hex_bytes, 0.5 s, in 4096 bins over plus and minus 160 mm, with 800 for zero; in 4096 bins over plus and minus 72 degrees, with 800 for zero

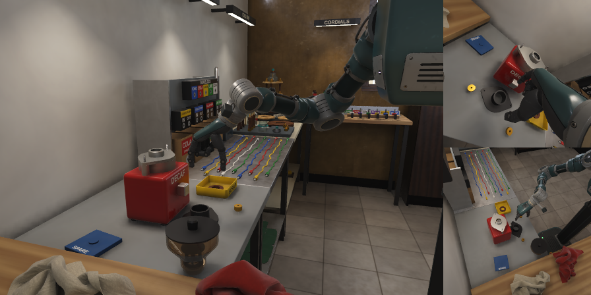R -43 267 857, -1 100 0, -95 -1 33, 54, tips 15 0 124, 16 94 125, 6 44 74, -10 41 65, -22 39 59. Base. Camera 1167, 0 25 97, 100 1 0

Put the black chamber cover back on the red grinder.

834655C8B8008008006F48008008007F37FD8008008008008007F380F800800800800800800
